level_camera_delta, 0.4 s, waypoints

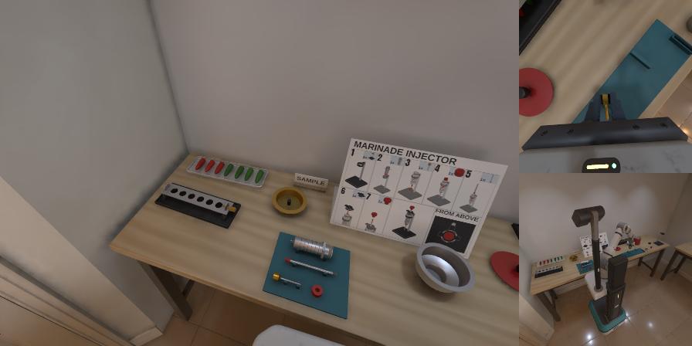R 829 604 103, 32 94 14, 42 0 -91, 17. Base. Head 16 43. Camera 693, 0 68 73, 100 0 0

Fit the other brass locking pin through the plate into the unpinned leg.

R386429547500444501483 B500500500
